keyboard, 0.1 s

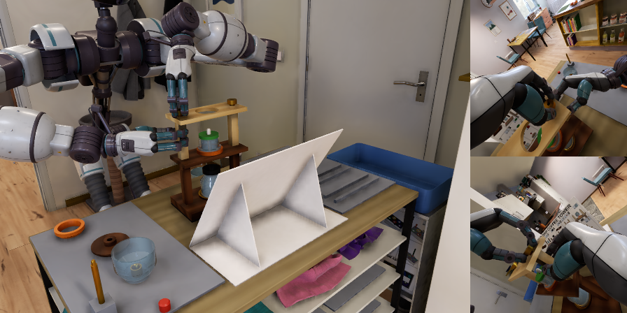R -171 333 1003, 80 5 60, 60 0 -80, 18, tips 21 40 153, 29 77 154, 5 78 154. L -162 263 1010, 0 100 0, -14 0 99, 20, tips 23 -38 153, 35 -80 154, 8 -76 153. Base. Camera 588, -1 38 93, 100 3 0

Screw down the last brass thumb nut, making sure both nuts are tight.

R> x15 L> thumb 0 1 0 index 0 -1 0 middle 0 -1 0
